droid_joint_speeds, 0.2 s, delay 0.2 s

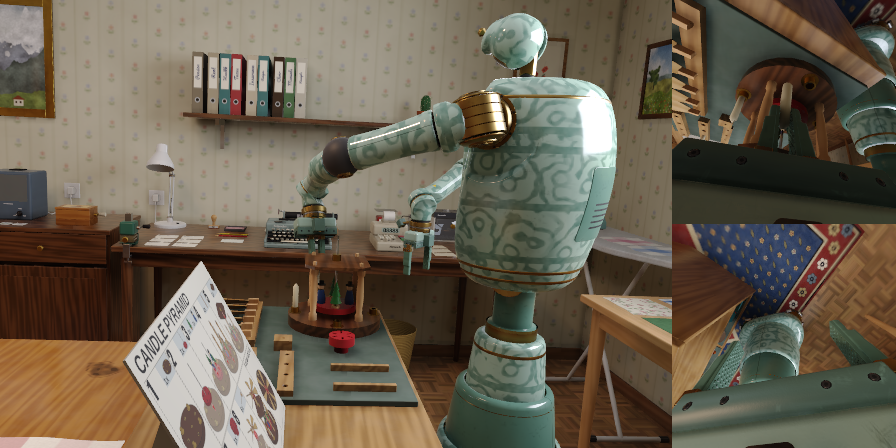R joints 75 36 -114 100 -132 71 -126, 370 -173 85, 0 1 -100, 0 -100 -1, 110. L joints 74 21 -97 60 123 -115 46, 455 218 146, -34 23 -91, -55 -84 -1, 12. Torso joints 455. Base. Camera -485 1351 483, 61 -78 -15, -78 -62 5

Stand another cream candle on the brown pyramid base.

[0.00, 0.00, 0.00, 0.00, 0.00, 0.00, 0.00, 0.00, -0.05, 0.02, -0.03, 0.13, -0.06, 0.07, 0.09, 1.00, 0.000, 0.000, 0.000, 0.00]
